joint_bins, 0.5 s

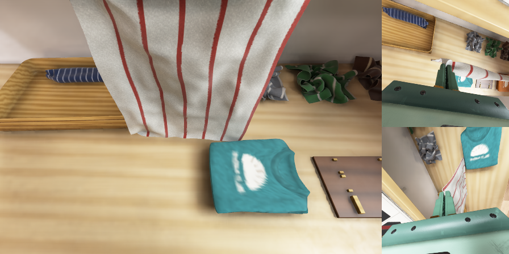R joints 153 44 -88 118 -100 108 -44, 420 -134 1185, 45 16 -88, -89 7 -45, 2. L joints 138 42 -70 118 151 -123 125, 424 134 1186, 46 -17 -87, -4 -98 17, 3. Torso joints 215. Base. Head 0 54. Camera 194 0 1238, 58 0 -81, 0 -100 0

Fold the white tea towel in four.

134 120 162 112 116 173 110 0 164 123 126 112 160 114 135 14 128 128 128 128 128 128
